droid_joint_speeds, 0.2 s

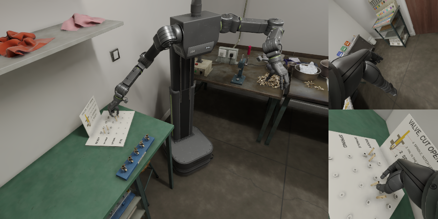R joints -49 10 56 99 17 -50 50, 20 -618 68, 0 1 -100, 0 -100 -1, 8, tips 12 25 105, 13 54 106, 6 36 62, -8 34 55, -18 33 50. L joints 80 60 -87 118 50 -69 64, 523 221 316, 0 0 -100, -100 0 0, 81, tips 13 10 103, 18 -89 104, 3 -90 105, -11 -90 102, -24 -88 86. Torso joints 930. Base. Camera 1047 -675 880, -71 30 -64, 44 90 -6

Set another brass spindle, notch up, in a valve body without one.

[0.11, 0.01, -0.06, -0.23, -0.08, 0.16, -0.01, 0.91, 0.000, 0.009, 0.000, 0.000, -0.010, 0.000, 0.000, 0.000, 0.000, 0.000, 0.000, 0.000, 0.000, 0.000, 0.000, 0.00, 0.00, 0.00, 0.00, 0.00, 0.00, 0.00, 0.00, 0.000, 0.000, 0.000, 0.000, 0.000, 0.000, 0.000, 0.000, 0.000, 0.000, 0.000, 0.000, 0.000, 0.000, 0.000, 0.000, 0.000, 0.000, 0.00]
